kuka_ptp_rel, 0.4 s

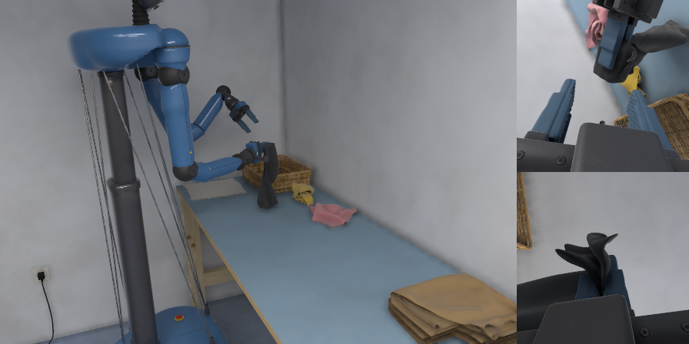R joints -26 -4 93 157 -10 111, 565 37 305, 86 49 13, -13 -3 99, 8. L joints 5 15 122 43 -107 -131, 531 107 396, 36 -62 -70, -34 60 -72, 60. Torso joints 844. Base. Camera -389 -1885 788, 41 87 -28, 90 -44 -5

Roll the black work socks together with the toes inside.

R: PTP_REL {A1 0.18, A2 0.03, A3 -0.25, A4 -3.28, A5 0.29, A6 -11.97}
R: GRIP(0.2)
